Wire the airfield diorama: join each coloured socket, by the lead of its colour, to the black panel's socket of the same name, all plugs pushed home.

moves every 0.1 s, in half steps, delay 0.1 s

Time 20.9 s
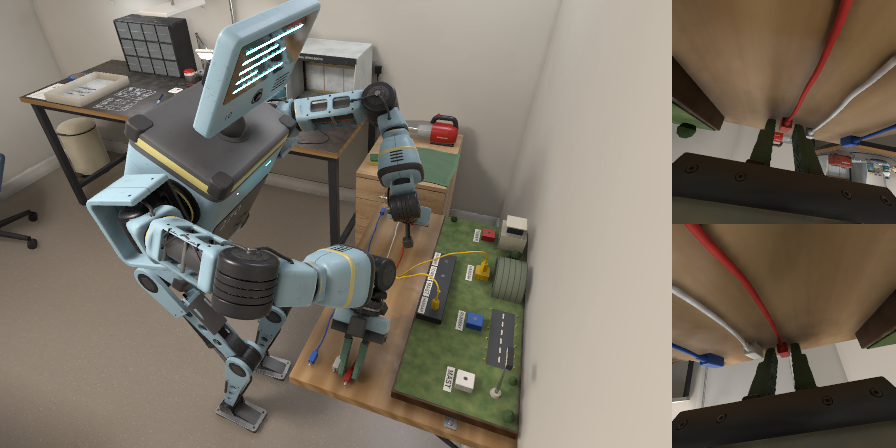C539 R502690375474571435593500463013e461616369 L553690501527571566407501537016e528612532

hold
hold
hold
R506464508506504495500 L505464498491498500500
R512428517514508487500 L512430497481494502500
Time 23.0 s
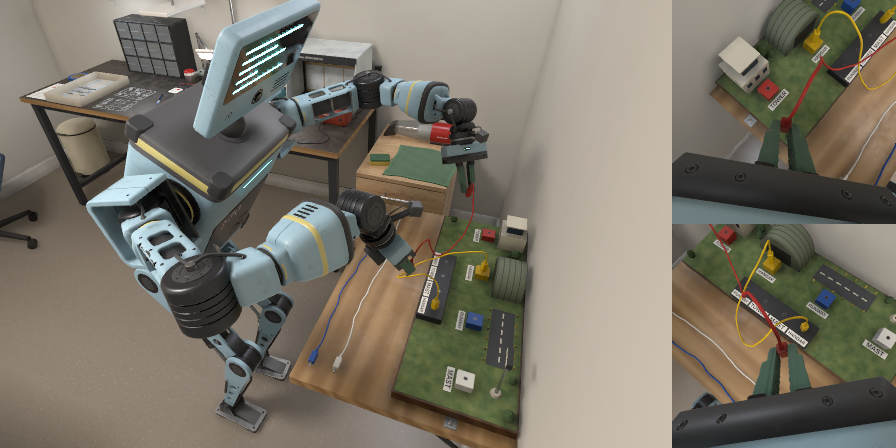C539 R536655419553583520544494410012e448611359 L588660492513583446401505484012e523618573

R544514559522512477500 L546516490468490501500e505530496
R537516549513506485500 L538520492483494501500e505522487
R523510527506504493500 L521512493493496499500e506512489
R506506508 L505506498
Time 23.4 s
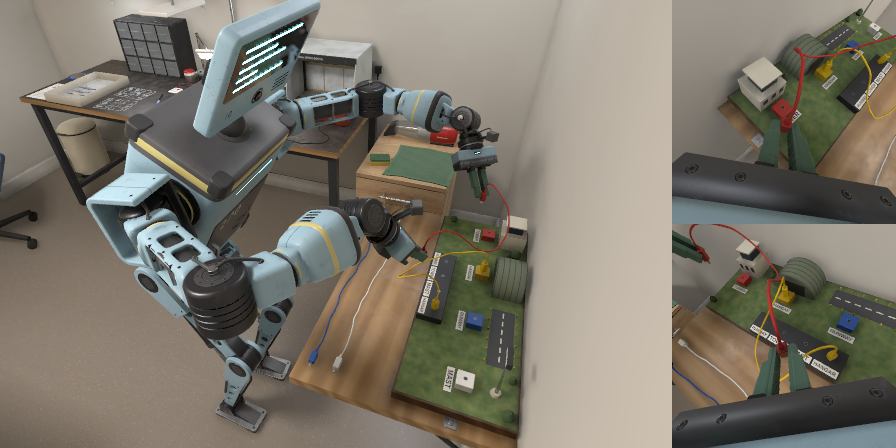C539 R545658430565571526536501407012e453616361 L597663490516571432403500477012e524625573

hold
hold
R515514504 L503506488
R530528508 L508514474
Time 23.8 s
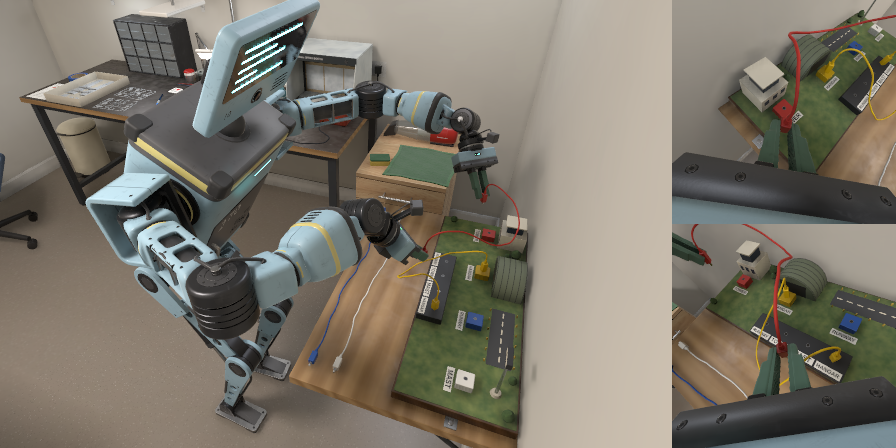C539 R545658431566570526535501406012e454617362 L597663490517571431403501476012e524625572

R541540512 L511522462
R546544514 L512526459
R544546515 L510534458
R537544514 L508538464500500500500
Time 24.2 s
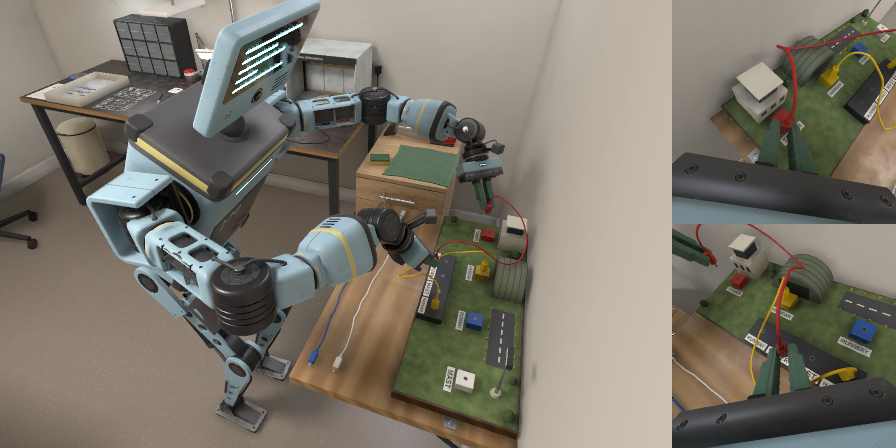C539 R554667434566571526535501407012e460621367 L599668481517571431403500477012e527627566

R527538512 L505536472
R519532509 L502530479
R511524506 L501524487
R506522504e509506509 L500520491
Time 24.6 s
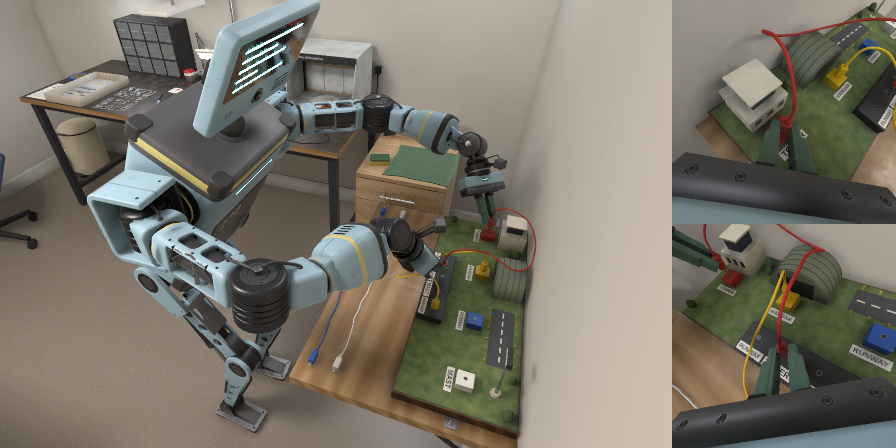C539 R560675436566571526535501406012e465627372 L600675476517571431403500477012e528631560

R503518503 L500518496
R501522502 L500522500
R503532501500498500500 L501532497
R503540501 L501542497
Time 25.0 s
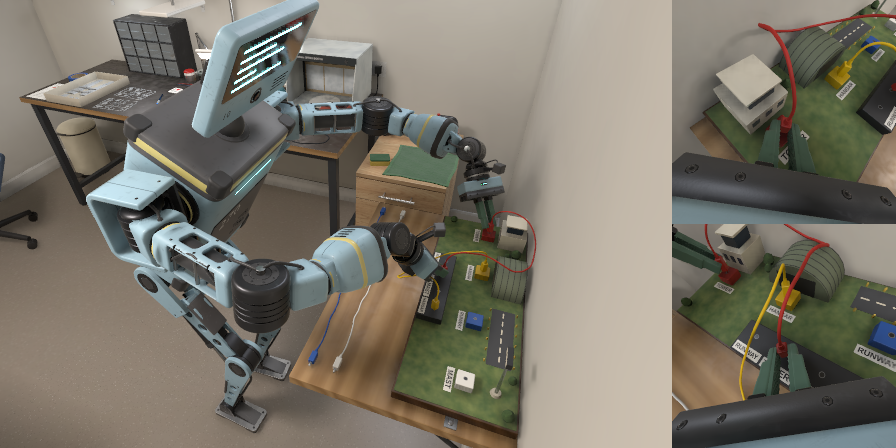C539 R560677437567570526535501406012e466628373 L600678475518570431403501476012e529633559

R503542501 L501542497
L501540497504502505500
hold
hold
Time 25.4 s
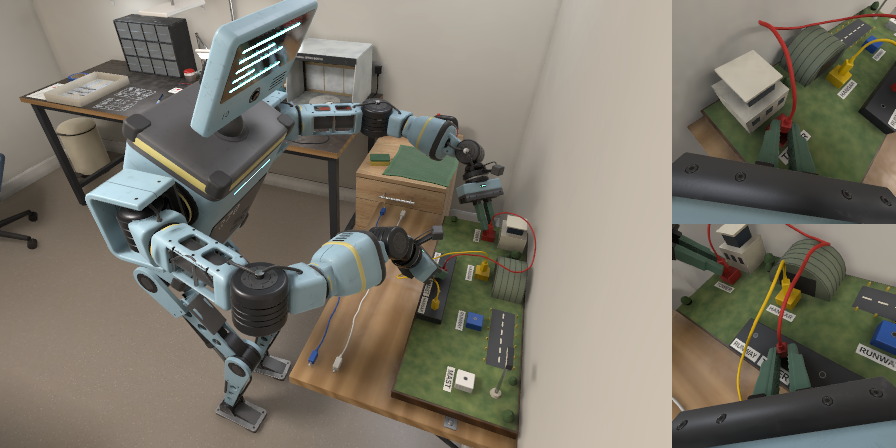C539 R561679437568568527536501407012e465630373 L600679475518568429403501476012e529635559

R501514502 L500514500
R498500501 L500498500
R498496501 L498496501
hold
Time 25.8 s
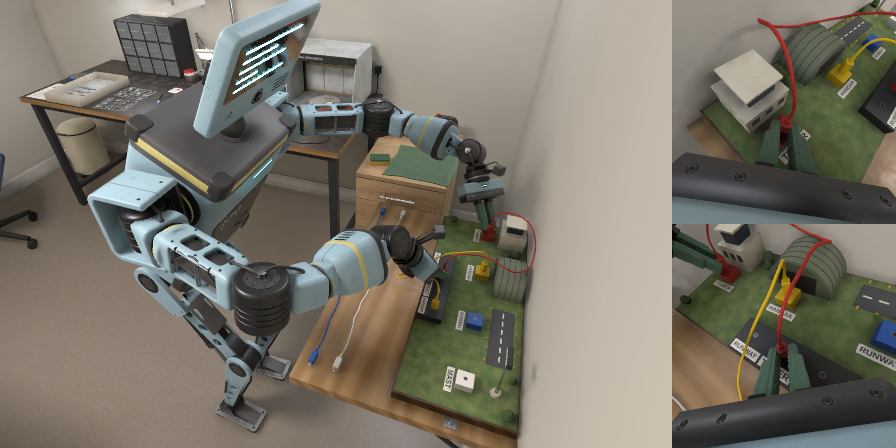C539 R561679437566570527536501407012e465629373 L600679475516570431403500477012e529634559

hold
R497496499500500500515 L499494503500500500515
hold
hold
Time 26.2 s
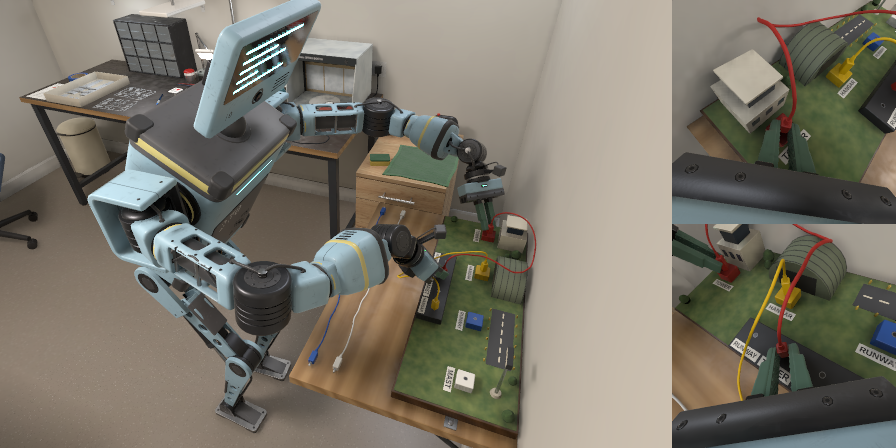C539 R561678437566570526536501407021e466629373 L600679475516571431403500477012e529634558

hold
hold
hold
hold
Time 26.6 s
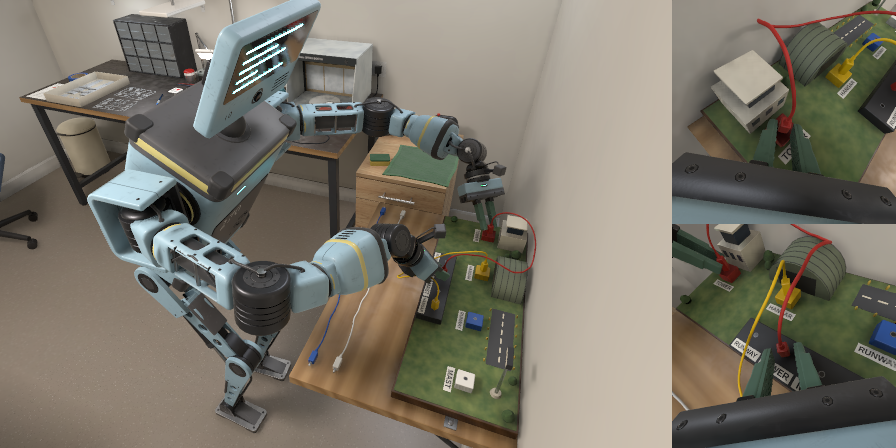C539 R560678437566570526536501407027e465629373 L600678475517570431403500477026e529633558

L500502500
R497496497 L499498503
R473472488497498503500 L489472525504502500500
R447446476493496508500e470452467 L480446548511504500500e487458545
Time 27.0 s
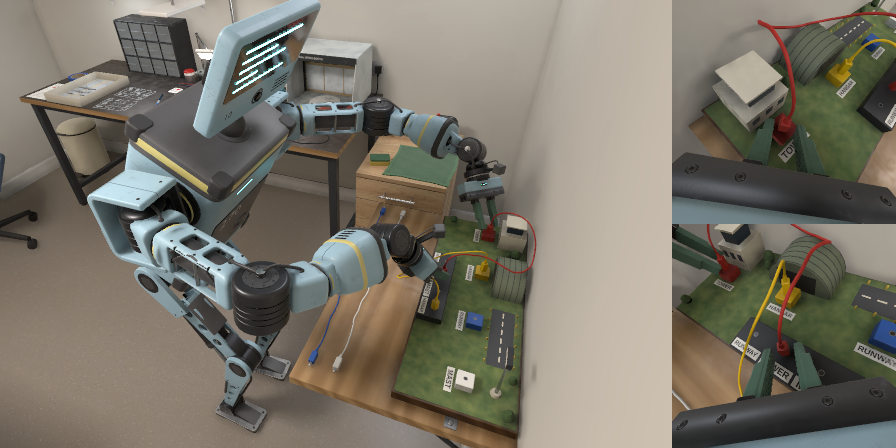C539 R559677436566571526536501407027e465629372 L600678476516571431403500477027e529633559

R439442466482490519500e472434477 L472442554525508497500e491436533
R441454463470484531500 L466454546540514497500e496432506
R444466459464480536500e499462507 L464466536549516497500e496438491
R443476457463478539500e499450513 L460476533554516498500e499468492
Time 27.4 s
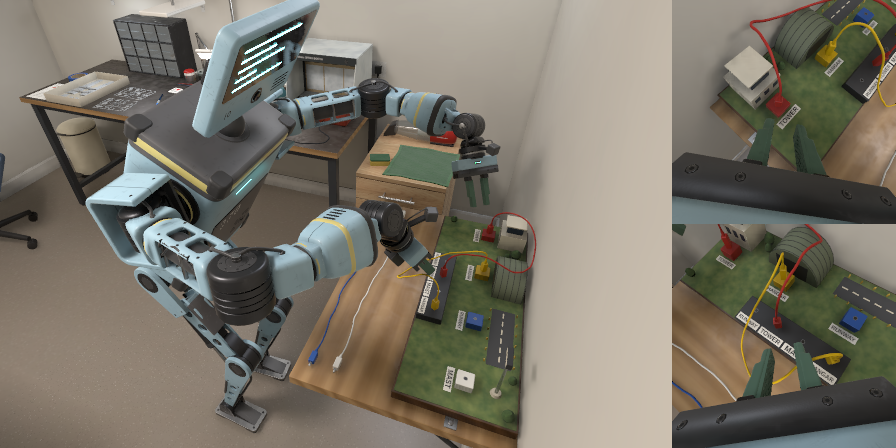C539 R547666429552583519545492411027e460616368 L594666487514584447401507485027e527621565

R438478451463478541500e502460514 L453478532554516498500e494446483
R435478448463478539500e495452513 L448482535553516496500
R430492442464478538500e493460510 L442486533553516496500
R430490437464478538500 L437492531552516498500
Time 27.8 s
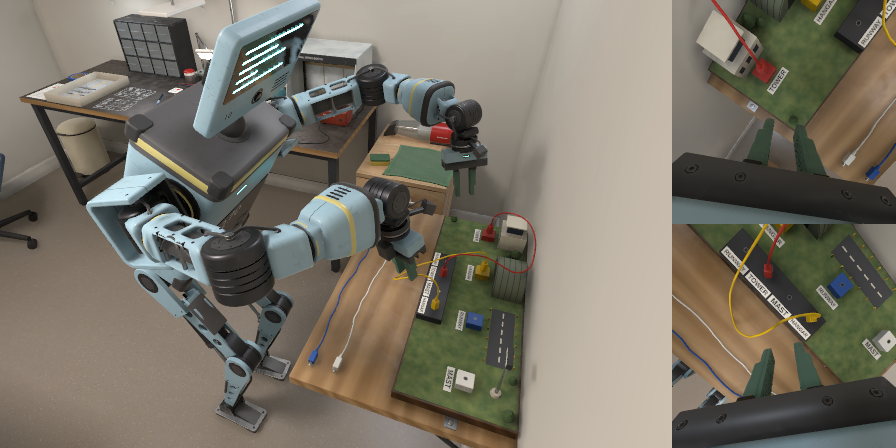C539 R534662418525597500562484423027e459608370 L583662494513597482401513500027e525610563

R426500433463478539500 L433498530552516498500
R426506428463478539500 L428504530551516497500
R423514427463478539500 L427510528551516497500
R426518428463480539500 L427518528551516497500e499476468
